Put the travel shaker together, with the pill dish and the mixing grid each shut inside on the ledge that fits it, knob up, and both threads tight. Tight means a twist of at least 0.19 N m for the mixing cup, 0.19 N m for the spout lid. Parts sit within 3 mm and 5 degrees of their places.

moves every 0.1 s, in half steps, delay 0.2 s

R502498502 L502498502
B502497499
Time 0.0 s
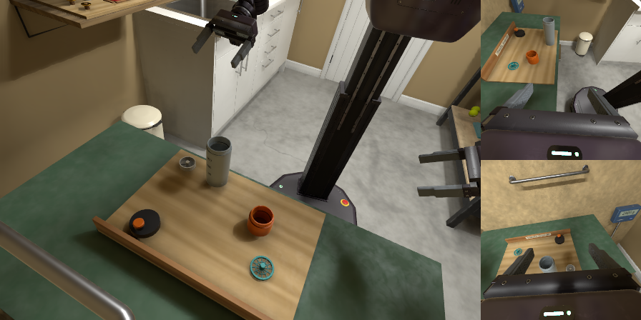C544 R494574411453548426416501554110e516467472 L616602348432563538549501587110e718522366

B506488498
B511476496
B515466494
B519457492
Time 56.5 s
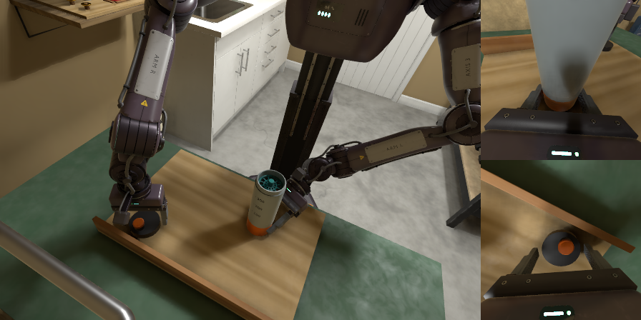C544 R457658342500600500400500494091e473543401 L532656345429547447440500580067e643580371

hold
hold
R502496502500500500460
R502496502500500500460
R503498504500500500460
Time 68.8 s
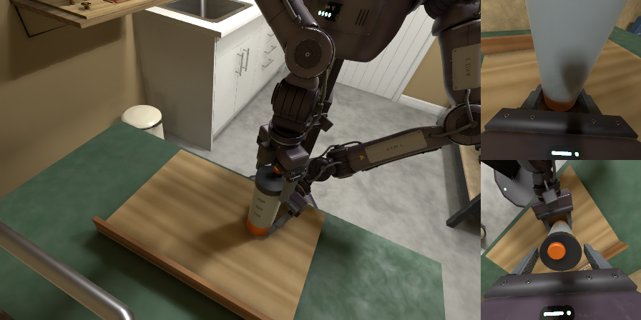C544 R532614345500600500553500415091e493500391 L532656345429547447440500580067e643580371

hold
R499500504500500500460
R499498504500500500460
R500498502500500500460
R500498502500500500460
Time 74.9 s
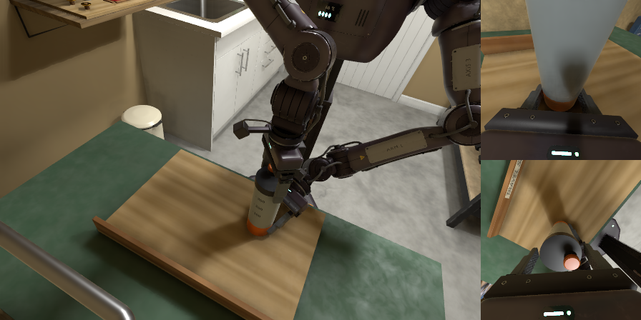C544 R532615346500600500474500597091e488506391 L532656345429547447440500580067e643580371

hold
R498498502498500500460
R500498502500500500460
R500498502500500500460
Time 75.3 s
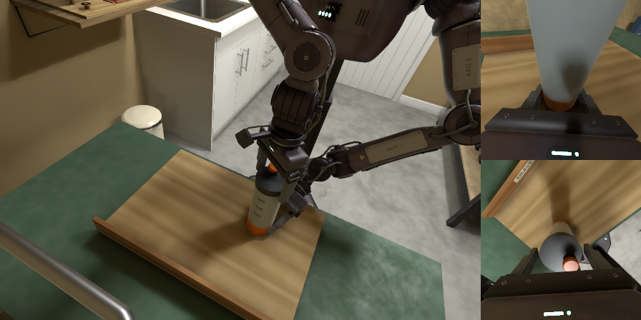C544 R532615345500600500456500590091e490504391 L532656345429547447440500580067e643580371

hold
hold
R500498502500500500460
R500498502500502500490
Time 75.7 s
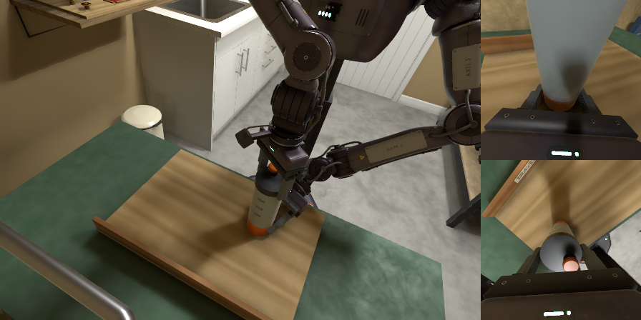C544 R532615345500600500456500590077e490503391 L532656345429547447440500580067e643580371

R501498504500530500490
R501498504500562500490
R500498502500578500500e486522500
R500498502500582498500
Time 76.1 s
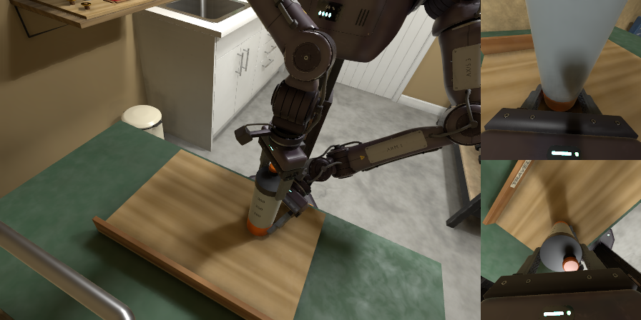C544 R533615345500600500471500596076e489504391 L532656345429547447440500580067e643580371

R500498502500584500500
R500498502500582500500e492522499
R500500502500582500500
R500498502498582500500
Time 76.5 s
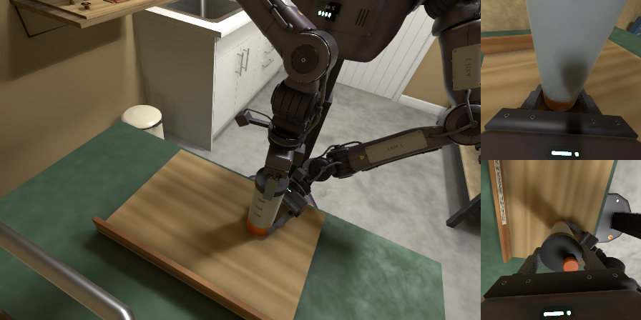C544 R532615345499600500533500594076e486510391 L532656345429547447440500580067e643580371

R500498502498568500500
R500500502500552498500e494512501
R500498502500544498500
R500498502498540500500
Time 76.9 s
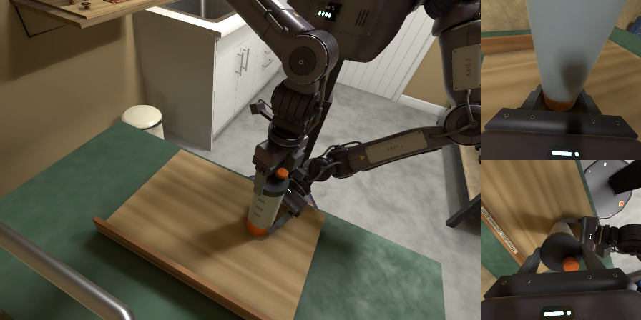C544 R532615345500600500578500563076e484515391 L532656345429547447440500580067e643580371

R500498502498540500500
R500498502498542500500
R500498502498544500500
R500498500498544500500
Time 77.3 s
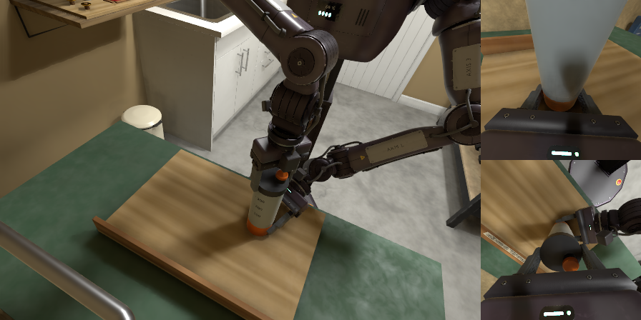C544 R532615346500600500593500536076e483516392 L532656345429547448441500581067e643580371

R500498500498542498500e500506500
R500498502500498500500 L500498502500500500500
hold
hold
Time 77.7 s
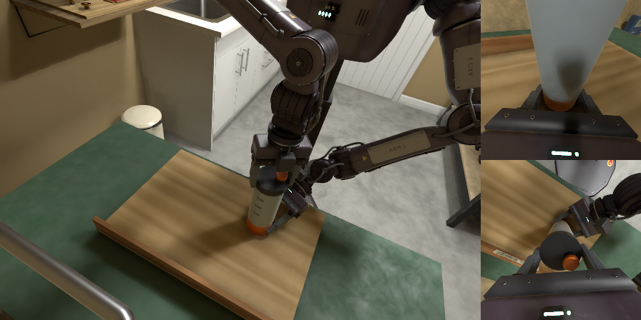C544 R532615345500600500599500513076e482518392 L532656345427547451444500583067e644579370

hold
hold
R501498504500498500515 L500498502500500500521
hold
hold
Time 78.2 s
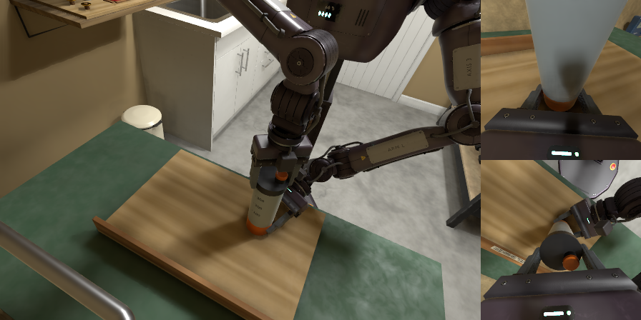C544 R532615345500600500598500519076e483518392 L532656345428547449442500582067e643580370

R501498504
hold
hold
hold
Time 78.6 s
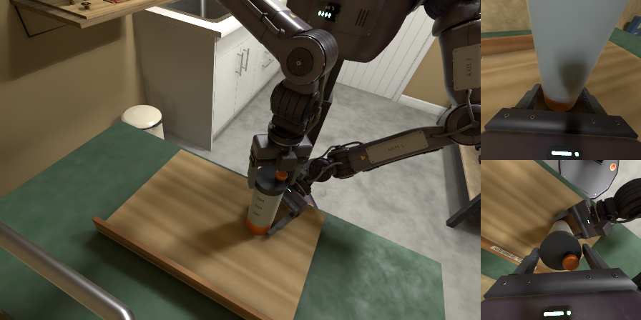C544 R532615346500600500598500519091e482518392 L532656345428547449442500581086e643580370

R500486502 L510492508
R500470502e508476499 L523482516
R500452502e507460503 L537470528
R501440504 L551458536
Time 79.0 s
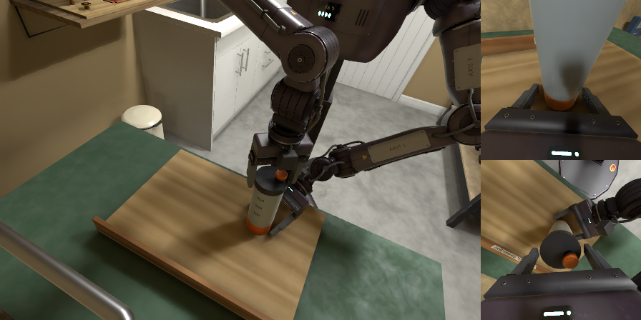C544 R532613346500600500598500519091e482517392 L533655346428547449442500582088e644579370

R494448509498492500500 L558448541
R482466515494482501500 L554438541
R460478529486468500500 L545440537
R439482545482456501500 L535444528
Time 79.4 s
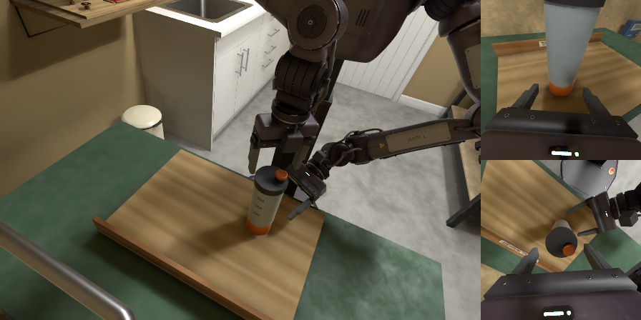C544 R531603347499600499597501524091e481509394 L545645354428547449442499582088e656575370

R430486553482452501500e425484580 L524456520
R434490552482456503500e428496586 L515470514
R450494541487466504500e443510571 L507484507
R468496528490478504500e469508546
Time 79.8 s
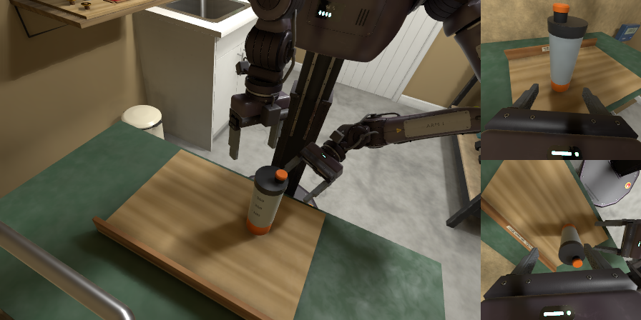C544 R519599356501599485584507553091e467505408 L552634359428547449442500582088e666569371

R486498513496488503500e487504520
Re497500505
R500500502500500500500 L502498502
hold
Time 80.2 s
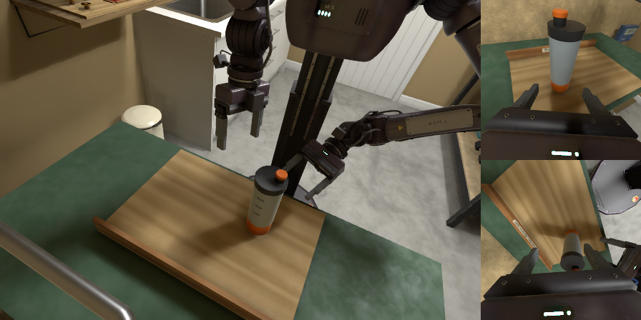C544 R512599361502598480575512565091e458507420 L552633360428547449442500582088e667568372

R501498504
hold
hold
L501500504
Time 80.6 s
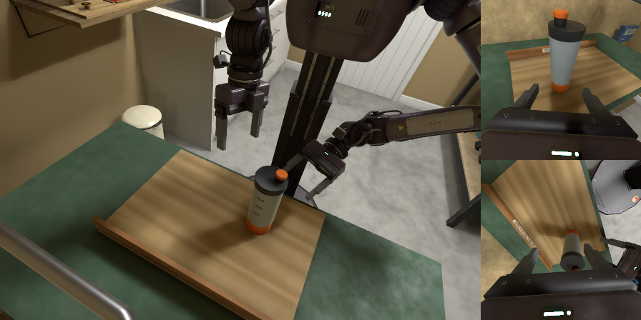C544 R512599361502598480575512565091e458506420 L552633360428547449442500582088e667568372

hold
hold
hold
hold
hold
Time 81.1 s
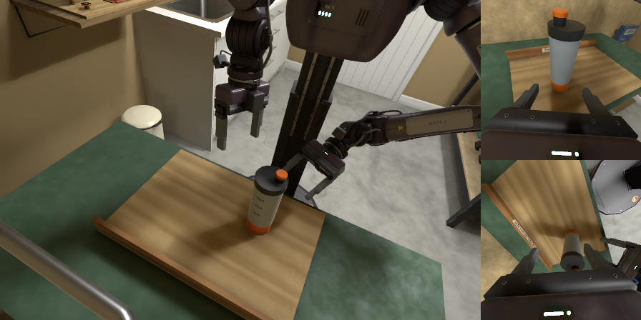C544 R512599361502598480575512565091e458506420 L552633360428547449442500582088e667568372

hold
hold
hold
hold
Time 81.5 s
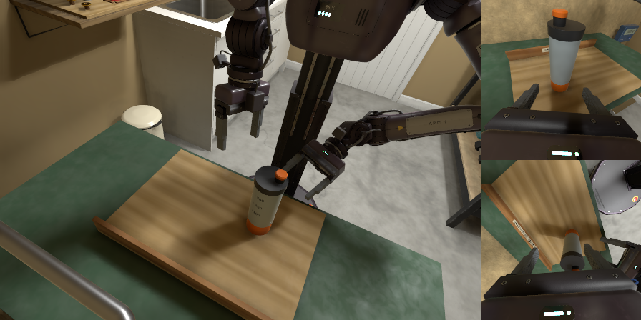C544 R512599361502598480575512565091e458506420 L552633360428547449442500582088e667568372

hold
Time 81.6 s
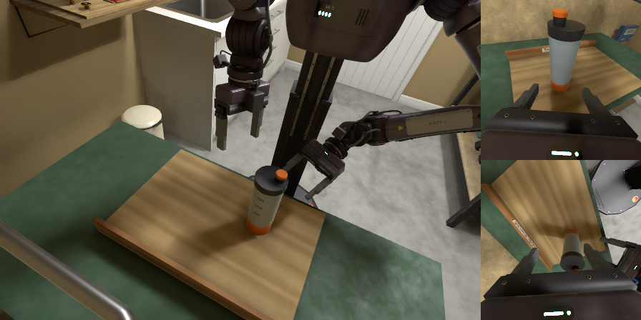C544 R512599361502598480575512565091e458506420 L552633360428547449442500582088e667568372

L500500502
hold
hold
L500498502
done
